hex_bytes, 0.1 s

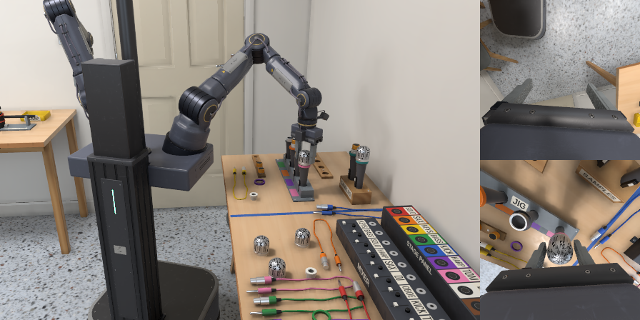R 239 588 1434, 0 100 0, 66 0 -75, 55. L -681 446 1892, 0 100 0, -96 0 26, 110. Base. Camera 734, 0 38 92, 100 0 0

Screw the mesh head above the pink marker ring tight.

7FC7FD8077FF80255A7FF800800800800800800000800800800
